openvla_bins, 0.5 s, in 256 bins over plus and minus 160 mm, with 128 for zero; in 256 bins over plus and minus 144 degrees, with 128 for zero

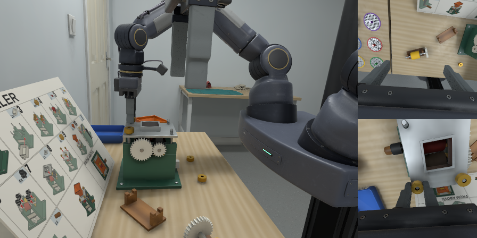R -140 -4 677, -6 96 27, 5 27 -96, 23. L 8 -58 283, -6 96 27, -15 -28 95, 110. Base. Camera 345, 6 -96 -27

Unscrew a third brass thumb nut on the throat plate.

128 128 128 128 128 128 84 128 128 128 128 128 128 255 128 128 128
